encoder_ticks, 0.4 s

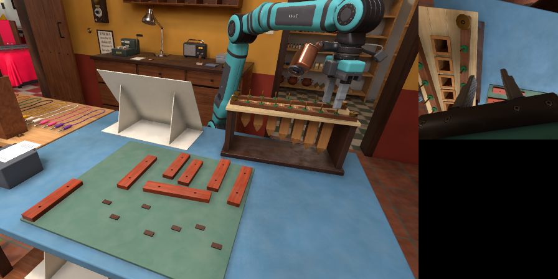R joints -25 10 79 0 91 109, 692 297 1050, 0 0 -100, 99 11 0, 47. Base. Camera 1351 -55 1248, -88 -1 -47, -3 100 4
1763,2161,2942,2052,3087,3286,47,0,0,2048

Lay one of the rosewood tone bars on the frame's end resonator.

1871,2155,2978,2048,3058,3224,47,0,0,2048
